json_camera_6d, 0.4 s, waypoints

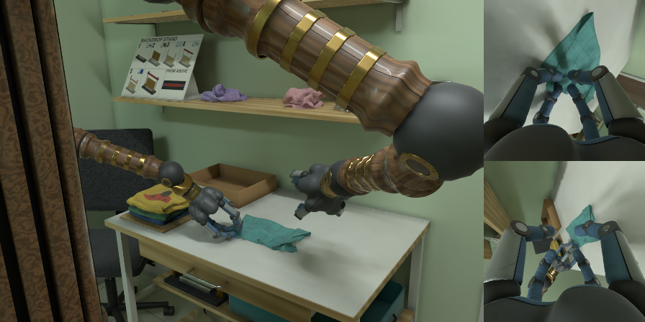R 194 96 1146, -9 21 97, -64 74 -22, 60, tips 0 -39 179, 40 0 178, 0 40 178, -39 0 179. L -28 224 1368, 67 65 36, 32 -69 65, 24, tips 0 23 178, 20 1 177, -1 -20 177, -22 0 178. Base. Camera 617, -4 -96 -28
{"right": {"position": [0.194, 0.096, 1.146], "rotation": [0.766, 0.639, -0.063, -0.635, 0.740, -0.221], "gripper": 0.060, "thumb": [0.000, -0.039, 0.179], "index": [0.040, 0.000, 0.178], "middle": [0.000, 0.040, 0.178], "ring": [-0.039, 0.000, 0.179]}, "left": {"position": [-0.028, 0.224, 1.368], "rotation": [-0.669, 0.326, 0.668, 0.315, -0.689, 0.652], "gripper": 0.024, "thumb": [0.000, 0.023, 0.178], "index": [0.020, 0.001, 0.177], "middle": [-0.001, -0.020, 0.177], "ring": [-0.022, 0.000, 0.178]}, "base": [0.000, 0.000, 0.000]}

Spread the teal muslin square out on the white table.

{"right": {"position": [0.194, 0.096, 1.146], "rotation": [0.767, 0.638, -0.067, -0.635, 0.740, -0.224], "gripper": 0.060, "thumb": [0.000, -0.039, 0.179], "index": [0.040, 0.000, 0.178], "middle": [0.000, 0.040, 0.178], "ring": [-0.039, 0.000, 0.179]}, "left": {"position": [-0.030, 0.227, 1.368], "rotation": [-0.670, 0.327, 0.667, 0.314, -0.689, 0.653], "gripper": 0.017, "thumb": [0.000, 0.018, 0.179], "index": [0.017, 0.000, 0.179], "middle": [0.000, -0.018, 0.179], "ring": [-0.018, 0.000, 0.179]}, "base": [0.000, 0.000, 0.000]}
